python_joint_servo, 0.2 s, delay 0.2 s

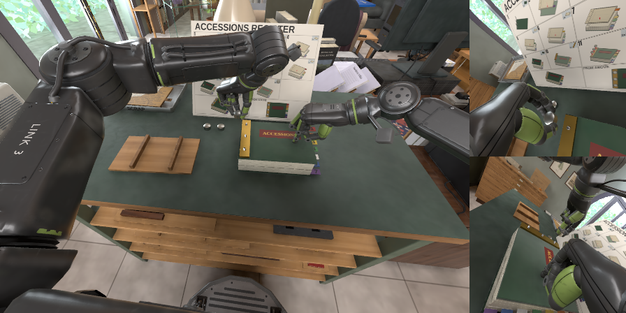R joints 82 53 -80 96 126 -50 -50, 495 -116 69, 7 35 -94, 20 91 35, 0, tips 21 44 80, 17 47 124, 6 44 75, -10 40 66, -20 34 61. L joints 103 11 -94 82 68 -104 109, 551 53 104, 0 0 -100, -72 -69 0, 16, tips 15 -31 124, 24 -60 125, 6 -62 125, -10 -42 56, -22 -42 51. Torso joints 324. Base. Head 7 49. Camera 98 9 430, 65 8 -75, 12 -99 0
right.servo_j([1.427, 0.930, -1.392, 1.671, 2.201, -0.871, -0.873])
right.gripper.move(0.000)
right.move_thumb(0.021, 0.044, 0.080)
right.move_index(0.017, 0.047, 0.124)
right.move_middle(0.006, 0.044, 0.075)
right.move_ring(-0.010, 0.040, 0.066)
right.move_little(-0.020, 0.034, 0.061)
left.servo_j([1.799, 0.198, -1.636, 1.426, 1.192, -1.821, 1.901])
left.gripper.move(0.016)
left.move_thumb(0.015, -0.031, 0.124)
left.move_index(0.024, -0.060, 0.125)
left.move_middle(0.006, -0.062, 0.125)
left.move_ring(-0.010, -0.042, 0.056)
left.move_little(-0.022, -0.042, 0.051)
torso.move(0.324)
base.move(0.000, 0.000, 0.000)
head.move(0.120, 0.852)

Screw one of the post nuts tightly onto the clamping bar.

right.servo_j([1.418, 0.924, -1.405, 1.670, 2.186, -0.865, -0.874])
right.move_index(0.017, 0.048, 0.125)
right.move_middle(0.006, 0.043, 0.074)
left.servo_j([1.796, -0.034, -1.718, 1.101, 1.345, -1.965, 2.229])
left.gripper.move(0.001)
left.move_thumb(0.017, -0.046, 0.119)
left.move_index(0.022, -0.053, 0.123)
left.move_middle(0.006, -0.054, 0.122)
left.move_little(-0.021, -0.042, 0.051)
